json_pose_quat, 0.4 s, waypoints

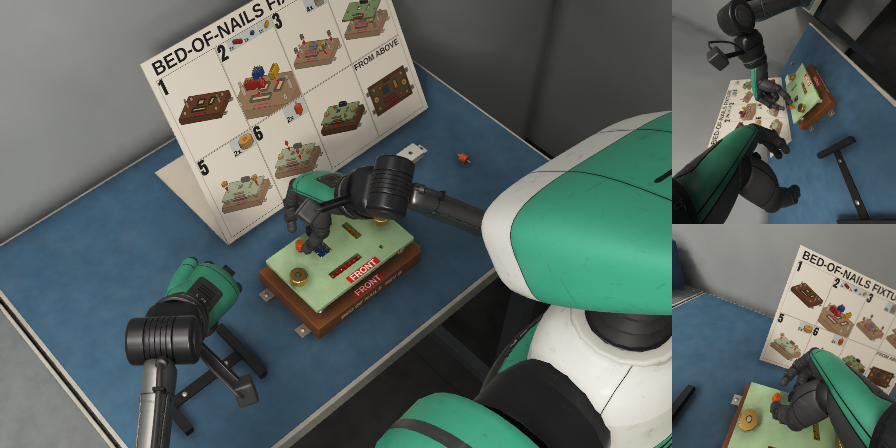R 486 -34 93, 12 25 -96, 96 -26 6, 14, tips 15 26 124, 15 67 126, 7 44 74, -10 41 66, -21 40 59. L 463 164 140, 44 1 -90, -17 98 -7, 46, tips 15 -17 124, 24 -78 126, 6 -78 126, -10 -40 66, -22 -39 60. Camera -102 498 1156, 42 -43 -80, -73 -68 -1
{"right": {"position": [0.486, -0.034, 0.093], "rotation": [0.062, -0.783, -0.605, -0.127], "gripper": 0.014, "thumb": [0.015, 0.026, 0.124], "index": [0.015, 0.067, 0.126], "middle": [0.007, 0.044, 0.074], "ring": [-0.010, 0.041, 0.066], "little": [-0.021, 0.040, 0.059]}, "left": {"position": [0.463, 0.164, 0.140], "rotation": [0.228, -0.092, 0.969, -0.015], "gripper": 0.046, "thumb": [0.015, -0.017, 0.124], "index": [0.024, -0.078, 0.126], "middle": [0.006, -0.078, 0.126], "ring": [-0.010, -0.040, 0.066], "little": [-0.022, -0.039, 0.060]}}

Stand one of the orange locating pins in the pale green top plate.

{"right": {"position": [0.485, -0.031, 0.097], "rotation": [-0.024, -0.792, -0.609, -0.024], "thumb": [0.015, 0.027, 0.124], "middle": [0.007, 0.044, 0.073], "little": [-0.021, 0.040, 0.060]}, "left": {"thumb": [0.014, -0.016, 0.125], "ring": [-0.010, -0.040, 0.065]}}
